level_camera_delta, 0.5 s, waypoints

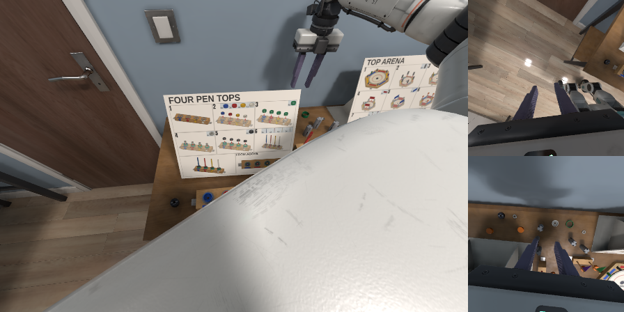R 256 351 566, -1 100 -1, 100 1 2, 44. L -491 248 -79, 0 100 0, 75 0 66, 44. Base. Head -34 57. Camera 557, 0 83 55, 100 0 0

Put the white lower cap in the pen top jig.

R538653535501507499500 L500500500 B500500500 E501500
